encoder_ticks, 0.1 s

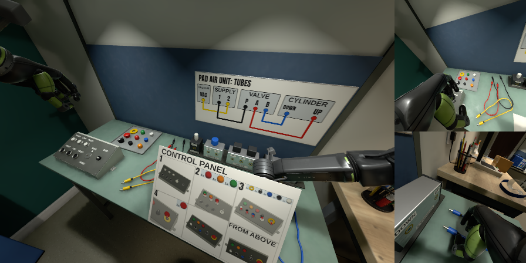R joints 96 48 -126 114 -111 99 12, 398 -343 29, 26 -13 -96, -43 -90 1, 14, tips 17 27 106, 17 67 108, 6 44 74, -10 40 66, -21 39 60. L joints 145 72 -107 106 95 -86 60, 442 338 413, 9 -28 -95, -94 -34 1, 21, tips 17 -22 106, 17 -72 107, 6 -44 74, -10 -40 66, -21 -39 59. Torso joints 443. Base. Head 0 37. Camera 110 1 576, 80 0 -60, 1 -100 0
3139,2589,615,3347,783,3171,2182,14,17,27,106,17,67,108,6,44,74,-10,40,66,-21,39,60,3700,2863,833,3251,3128,1070,2726,21,17,-22,106,17,-72,107,6,-44,74,-10,-40,66,-21,-39,59,443,0,0,2048,2052,2469

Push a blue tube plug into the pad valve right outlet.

3134,2587,614,3343,780,3168,2183,13,17,27,106,17,67,108,6,44,74,-10,40,66,-20,39,60,3700,2863,833,3250,3128,1070,2726,21,17,-22,106,17,-72,108,7,-44,75,-10,-40,66,-21,-40,59,443,0,0,2048,2052,2469
